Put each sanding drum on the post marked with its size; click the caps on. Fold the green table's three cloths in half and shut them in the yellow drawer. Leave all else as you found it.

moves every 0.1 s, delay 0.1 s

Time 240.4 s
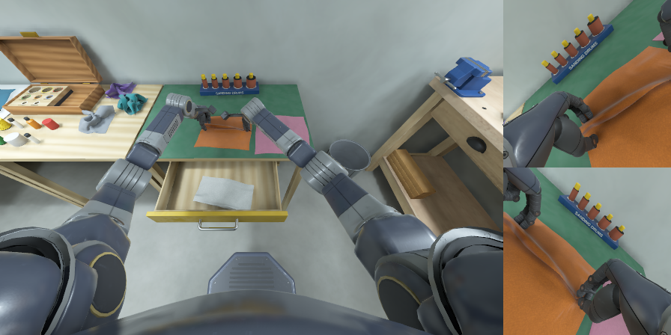C556 R499643405499599510490490599000t516533623i524544623m506543623r490543556l478542551e552598311 L450643409501600505489505401026t515472624i524431625m506432624r490460566l479460559e423598305 E500556

L500499496501500500500t502484494i499509498r500500497
L500499496t501491497i499507499m500505499r500500497l500500498
L500499496501500500500t501489496i499508498m500506499r500500497l500500498
L501498496m500507498r500500497l500500498
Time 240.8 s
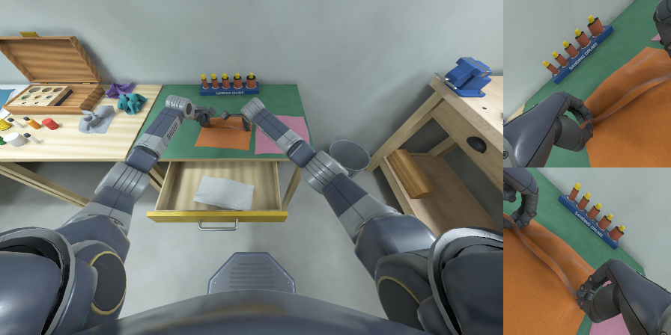C556 R499643404499599510490490599000t516533623i524544623m506543623r490543556l478542551e552598311 L449643408501600506489507401000t516455619i522440623m505441622r490460562l479460556e422599304 E500556

L501499496501500500500t501491497i500508498m500506499r500500497l500499498
L500499496501500500500t500496499i500506499m500504499l500499498
L500499497t500500501i500504500m500502500r500499498l500499498
Lt499501501l500499498
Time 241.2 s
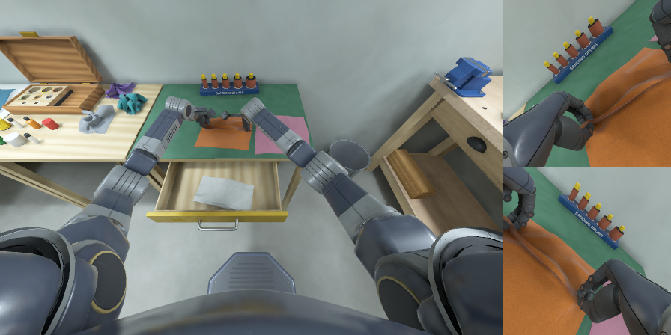C556 R499643404499599510490490599000t516533623i524544623m506543623r490543556l478542551e552598311 L449643407501600508489508401000t517455620i523440624m506442623r490460559l479460553e421601302 E500556

Lt499503502i500502500m500501501
Lt499503502r499498499
L501499498t499503501m500500501r499499501l500500501
Lr500500502l501501502
Lr500501503l501501503
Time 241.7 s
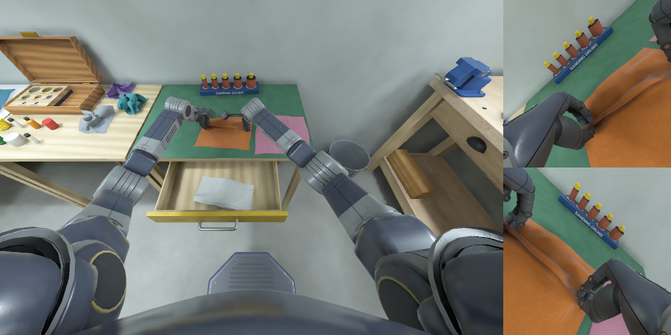C556 R499643404499599510490490599000t516533623i524544623m506543623r490543556l478542551e552598311 L449643406501600508489508401002t516460623i523442625m506443625r490458557l478459552e420601302 E500556

Lt500501501r500501503l501501503
Lt500502501i500499500
Lt500505501i501496501m501496500r500500502
L501500499499500500500t500512501i501489501m501489501r500500504l500501503
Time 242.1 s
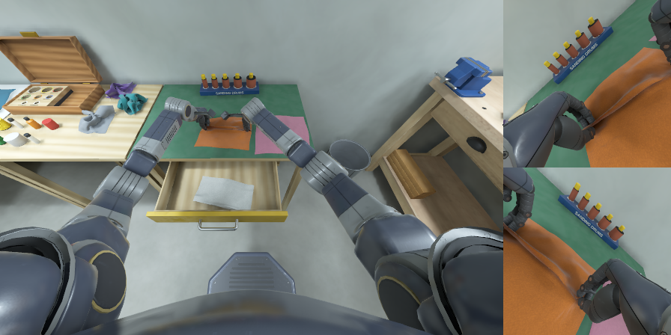C556 R499643404499599510490490599000t516533623i524544623m506543623r490543556l478542551e552598311 L449643406501600508489508401004t515462624i523443625m506443625r490459561l479460555e420601302 E500556

Lt500516500i500486500m500485500r500501505l500501504
Lt500516500i500489500r500501503
Lt500514500r500500502
L500500498499500500500t500512500m500498500
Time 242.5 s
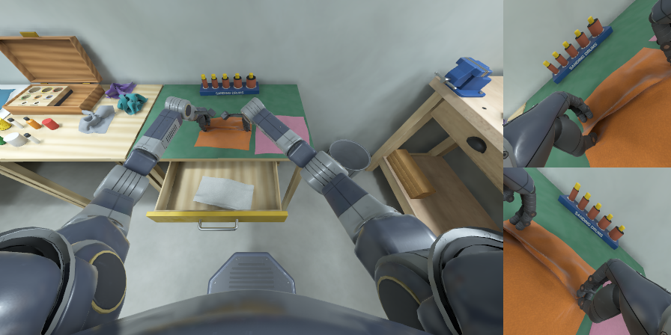C556 R499643404499599510490490599000t516533623i524544623m506543623r490543556l478542551e552598311 L450643406501600507489507401030t515473624i524429625m506429625r490460566l479461559e421601303 E500556

Li500499500
Lt500508501
hold
Lt500504501
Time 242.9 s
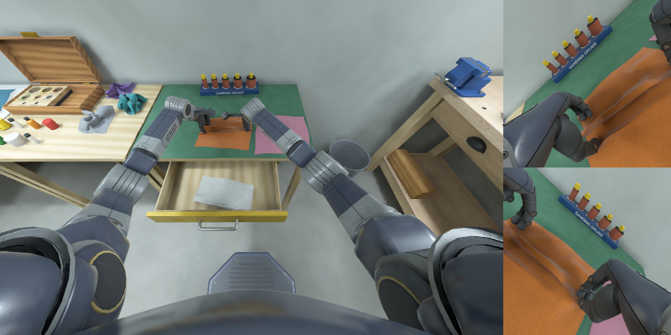C556 R499643404499599510490490599000t516533623i524544623m506543623r490543556l478542551e552598311 L449643406501600506489506401040t515482623i524427625m506427625r490460566l479461559e421600303 E500556

L500500498499500501500t500503501
Lt500502501
L501501498499500500500
L501501499498500500500t499501500
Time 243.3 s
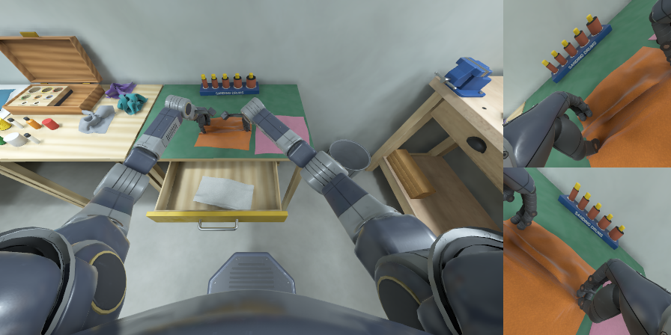C556 R499643405499599510490490599000t516533623i524544623m506543623r490543556l478542551e552598311 L449643406500600505489505401041t515482625i524427625m506427625r490460566l479461559e421600303 E500556

L500501499498500500500
L500501499498500500500t500501500
L501501499
L501501499499500500500t499500500i500501500
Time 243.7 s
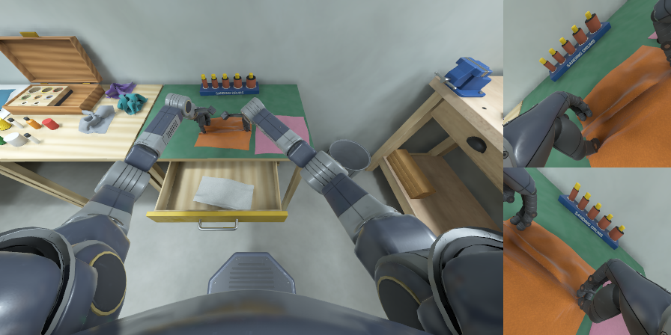C556 R499643405499599510490490599000t516533623i524544623m506543623r490543556l478542551e551598311 L449644406501600501489501401040t515482624i524427625m506427625r490460566l479461559e422598305 E500556

Lt500494500i500503500m500502500r500500499l500500499
Lt501491499i499505499m500504499r500500497l500500497
Ll501500497
Lr500500497
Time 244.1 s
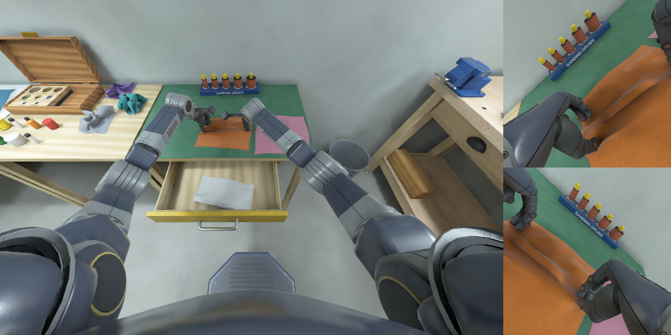C556 R499643405499599510490490599000t516533623i524544623m506543623r490543556l478542551e551598311 L450644406501600500489500401034t515479624i523430625m506429625r490460564l479461557e422598305 E500556

Lt500496499i500501500m500501500r500500497l501499498
Lt500496499m500501500l500499498
L500501498t501487497i500505499m500505499r500499498
L500501497t502478494i499510498m500510497r500499498l500499499
L500500496t502476493i499513497m500512497r500499497l500499498
